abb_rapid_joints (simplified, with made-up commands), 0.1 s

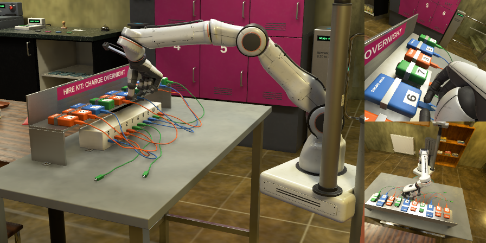R joints -36 38 59 -71 103 83, 711 288 944, 21 7 -98, 32 -95 0, 4, tips 23 49 153, 26 85 156, 10 64 89, -14 61 79, -31 60 72. Torso joints 360. Base. Camera -797 1453 1401, 70 -66 -28, -68 -73 0
MoveAbsJ [-36.0,38.0,58.7,-71.1,103.3,83.4], v10, fine, tool0;
g_MoveTo 3.9;
Set_thumb [23.0,49.2,153.4];
Set_index [25.5,84.9,156.1];
Set_middle [9.6,63.7,88.8];
Set_ring [-14.4,60.8,79.2];
Set_little [-31.5,59.7,71.8];
Set_torso [359.8];
Set_base [0.0,0.0,0.0];

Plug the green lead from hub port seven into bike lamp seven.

MoveAbsJ [-36.7,35.6,59.6,-72.0,105.4,80.6], v150, fine, tool0;
g_MoveTo 6.0;
Set_thumb [23.1,47.6,153.9];
Set_index [24.9,86.8,156.3];
Set_middle [9.5,62.7,96.8];
Set_ring [-14.3,58.7,84.8];
Set_little [-30.5,57.6,76.4];
Set_base [-0.2,-0.1,0.0];
